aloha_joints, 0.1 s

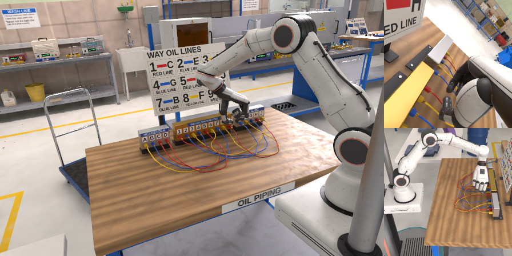R joints -11 35 84 -64 96 87, 647 -12 84, -9 1 -100, -9 -100 0, 2, tips 24 49 154, 26 83 156, 9 62 105, -14 57 93, -30 55 84. Torso joints 530. Base. Camera -291 678 590, 82 -41 -41, -47 -88 -6
[-0.198, 0.606, 1.464, -1.110, 1.681, 1.522, 0.01, 0.024, 0.049, 0.154, 0.026, 0.083, 0.156, 0.009, 0.062, 0.105, -0.014, 0.057, 0.093, -0.030, 0.055, 0.084, 0.530, 0.000, 0.000, 0.000]

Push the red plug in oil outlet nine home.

[-0.189, 0.639, 1.440, -1.110, 1.656, 1.537, 0.01, 0.024, 0.050, 0.155, 0.026, 0.084, 0.157, 0.009, 0.062, 0.106, -0.014, 0.057, 0.093, -0.029, 0.055, 0.084, 0.530, 0.000, 0.000, 0.000]
